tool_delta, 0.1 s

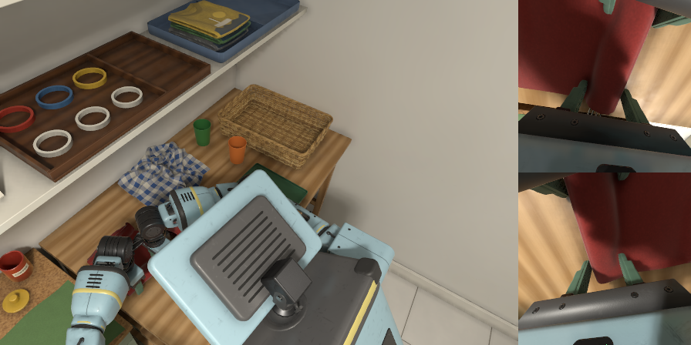R -246 1051 556, 0 100 0, -82 0 57, 50. L -318 1051 468, 0 100 0, 83 0 -56, 61. Base. Camera 1867, 5 74 67, 100 -7 0

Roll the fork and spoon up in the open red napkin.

R500500500500500500497 L500500500500500500497 B500500500
